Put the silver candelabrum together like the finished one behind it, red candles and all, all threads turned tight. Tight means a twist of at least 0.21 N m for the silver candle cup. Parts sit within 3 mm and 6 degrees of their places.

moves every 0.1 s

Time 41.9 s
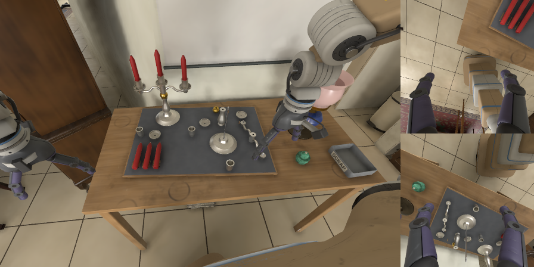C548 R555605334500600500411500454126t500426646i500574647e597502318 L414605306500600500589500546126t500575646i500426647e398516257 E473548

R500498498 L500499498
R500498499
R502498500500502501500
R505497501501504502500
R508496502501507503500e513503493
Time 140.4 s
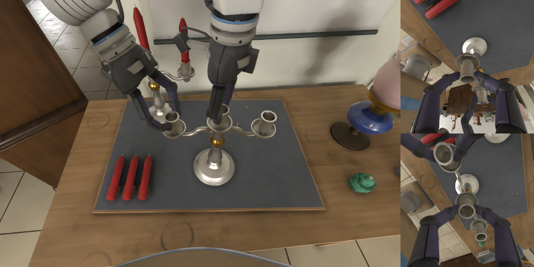C554 R512569316500600500541500591022t500479646i500518646e560485285 L486574315543588483537500593023t500520645i500481646e409508296 E499554

R501498498500523500500
R501498498500544500500
R501498498500555500500
R500498498500556500500
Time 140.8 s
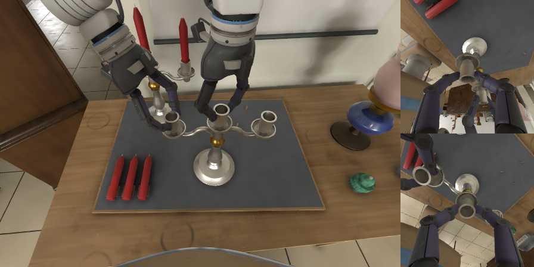C554 R512569315500600500588500548022t500480646i500519646e561487287 L486574315543588483537500593023t500520645i500481646e409508296 E499554

R500498497500556500500e499505505
R500498498500556500500e499501501
R500498498500556500500e498501500
R500498498500556500500e498501500
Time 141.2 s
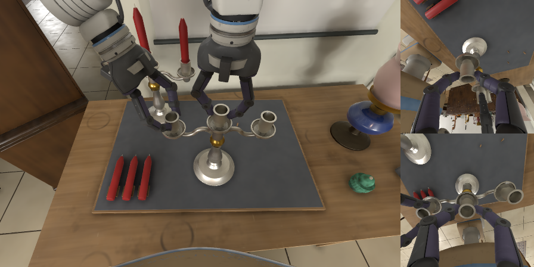C554 R512569315500600500594500467022t500480646i500519646e561489289 L486574315543588483537500593023t500520645i500481646e409508296 E499554

R500498498500556500500e499501501
R500498498500557500500e498500500
R500498498500556500500e498501500
R500498498500556500500e498502501
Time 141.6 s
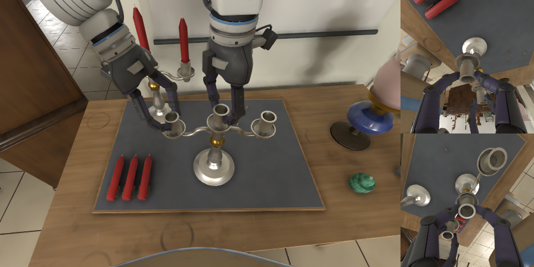C554 R512569315500600500539500408022t500480646i500519646e560489289 L486574315543588483537500593023t500520645i500481646e409508296 E499554

R500498498500556500500e498500500
R500498498500557500500e498501501
R500498498500557500500e498501501
R500498498500556500500e498500499
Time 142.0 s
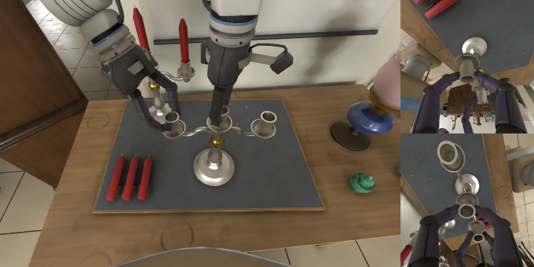C554 R511569315500600500457500410022t500480646i500518646e560489289 L486574315543588483537500593023t500520645i500481646e409508296 E499554

R500498498500556500500
R500498499500558500500e499501501
R500498499500556500500e498498498
R500498498500556500500e499499499
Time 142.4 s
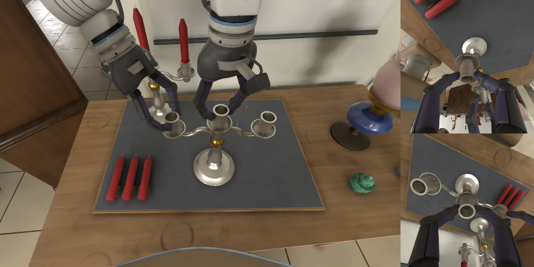C554 R511569315500600500404500472022t500480646i500518646e560489289 L486574315543588483537500593023t500520645i500481646e409508296 E499554

R500498499500557500500e499501500
R501498499500557500500e499501500
R501498499500557500500e499501501
R501498499500552500500e499500500
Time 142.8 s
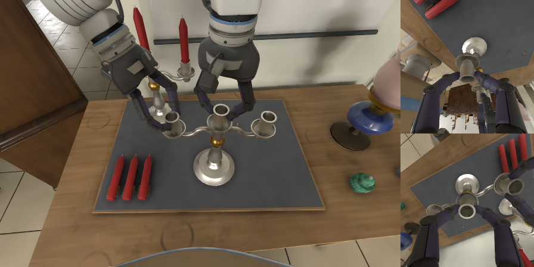C554 R511569315500600500415500553022t500480646i500519646e560489289 L486574315543588483537500593023t500520645i500481646e409508296 E499554

R501498498501534500500
hold
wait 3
Rt500512496i500483494
Rt500504499i500494498
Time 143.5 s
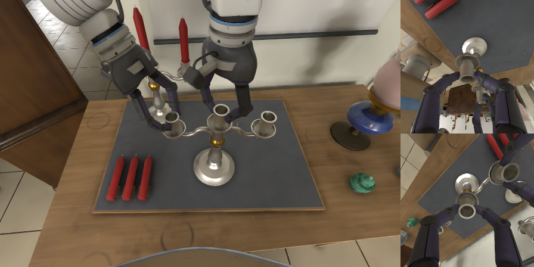C554 R511569315500600500427500568023t500479646i500519646e560489288 L486574315543588483537500593023t500520645i500481646e409508296 E499554

Rt500499500i500501500
R500498499t500497500i500503500
R500498499t500495500i500504500
Rt500494500i500506500
Rt500496500
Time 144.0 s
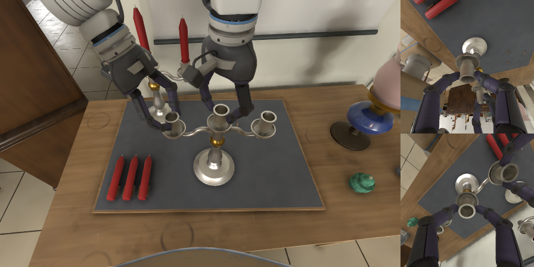C554 R511568315500600500427500568033t500474646i500524646e560488288 L486574315543588483537500593023t500520645i500481646e409508296 E499554

hold
R501499499500496500500
R501499498500476500500
R500499498500454500500
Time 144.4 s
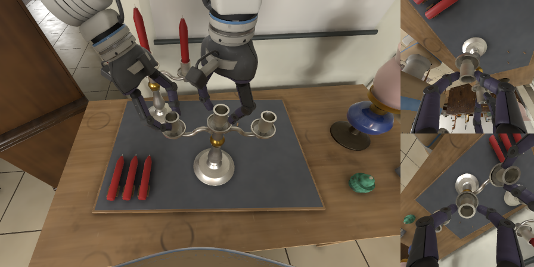C554 R511569315500600500418500557038t500472646i500527647e560488288 L486574315543588483537500593023t500520645i500481646e409508296 E499554

R500499498500443500500e497491491
R501499498500441500500
R501498499500440500500
R501498498500441500500
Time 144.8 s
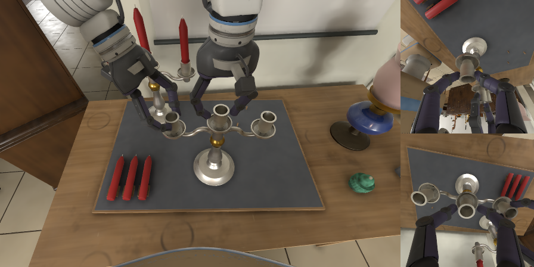C554 R511569315500600500403500475038t500472646i500527647e559484284 L486574315543588483537500593023t500520645i500481646e409509296 E499554

R501498499500441500500e495492489
R500499499500442500500
R500499498500440500500
R501499498500440500500
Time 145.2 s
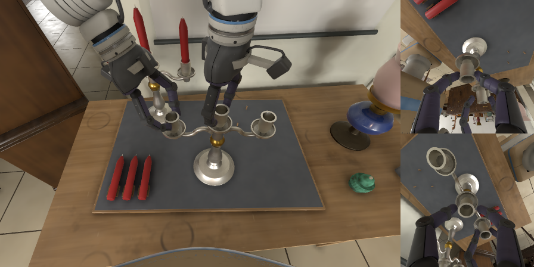C554 R511569315500600500458500409038t500472646i500527647e557481279 L486574315543588483537500593023t500520645i500481646e409508296 E499554

R501498499500440500500e498498497
R501498499500440500500
R501499499500441501500e500501501
R501499499500441500500e502503504
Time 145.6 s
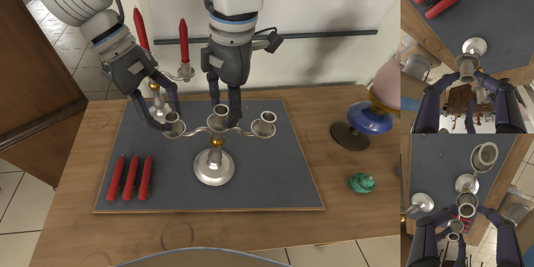C554 R512568315500600500543500410038t500472646i500527647e557480278 L486574315543588483537500593023t500520645i500481646e409508296 E499554

R501499499500440500500
R501499499500441500500e499501501
R501499498500442500500e501502503
R500499499500441500500e500502503
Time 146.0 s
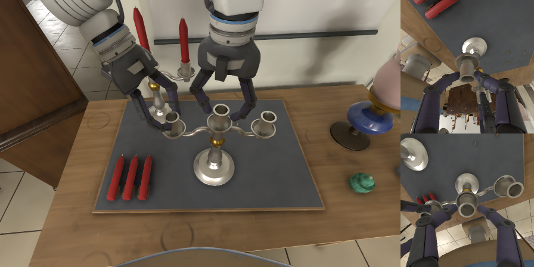C554 R512569315500600500597500475038t500472646i500527647e557480278 L486574315543588483537500593023t500520645i500481646e409508296 E499554

R501499499500440500500e500501501
R501499499500440501500e500502501
R501498499500441501500e500501500
R501498499501445500500e499501501
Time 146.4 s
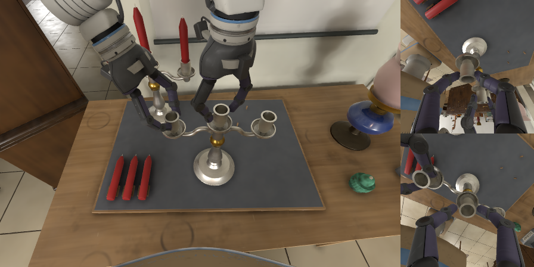C554 R512568315500600500581500559038t500472646i500527647e557480278 L486574315543588483537500593023t500520645i500481646e409508296 E499554

R500499499501465500500
R500499499500487500500
hold
hold
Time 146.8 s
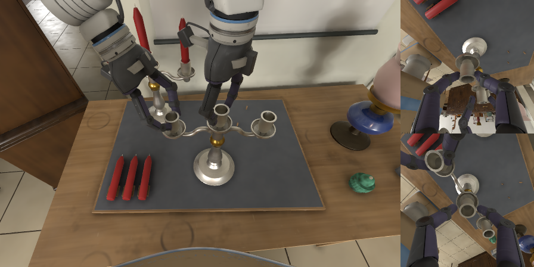C554 R511568315500600500558500581038t500472646i500527647e557480278 L486574315543588483537500593023t500520645i500481646e409508296 E499554

Rt500505500i500495500
hold
Ri500495500
Rt500505500i500495500
Ri500495500
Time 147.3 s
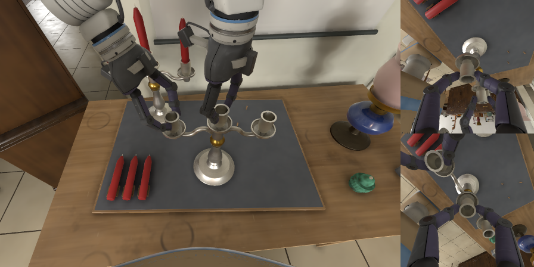C554 R511568315500600500559500581027t500479646i500522647e557480278 L486574315543588483537500593023t500520645i500481646e409508296 E499554

Rt500505500i500500499
Rt500505498i500491497
Rt500511496i500482494
R501499499500504500500t500515494i500474490
R501499499500523500500t500515494i500476490
R501499498500544500500t500516493i500476490
